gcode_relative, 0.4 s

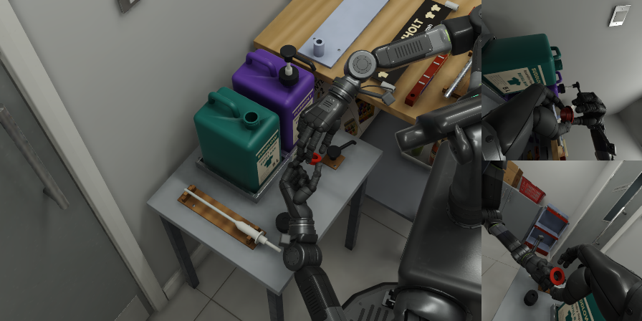R 379 -196 245, 10 48 -87, 33 81 48, 50, tips 15 15 124, 24 79 126, 6 79 125, -9 41 66, -22 40 59. L 382 -181 222, -26 -81 53, -94 34 7, 14, tips 15 -27 124, 15 -67 125, 7 -45 65, -10 -42 57, -22 -41 52. Base. Camera 127 541 1397, 29 -47 -83, -91 -41 -8

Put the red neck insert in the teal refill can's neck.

T1 G91 G1 X-0.1 Y1.4 Z-3.0 A0.0 B0.0 C0.0 S49.8
T2 G91 G1 X0.0 Y0.0 Z0.0 A0.0 B0.0 C0.0 S0.0
T2 M100 (thumb) 1.5 -0.3 0.6
